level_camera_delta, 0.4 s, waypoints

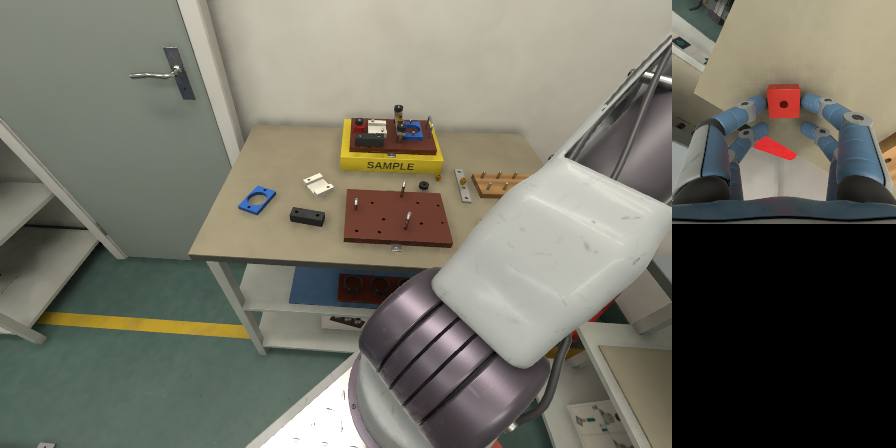R 580 523 434, 0 100 1, -60 0 80, 39, tips 18 -27 147, 18 27 146, -18 27 146, -18 -27 146. Base. Camera 543, 0 74 67, 100 0 0

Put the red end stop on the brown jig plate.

R500500500500500500487t500508500i500496500m500493500r500507500 B500500500
